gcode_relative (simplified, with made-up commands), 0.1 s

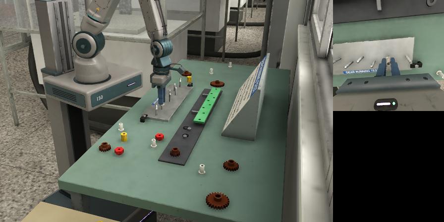R 385 83 54, 0 0 -100, 31 -95 0, 13. Base. Camera 1183 -957 632, -54 72 -43, 80 60 0

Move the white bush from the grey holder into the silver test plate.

G91 G1 X0.0 Y0.0 Z-4.8 A0.0 B0.0 C0.0 S0.0
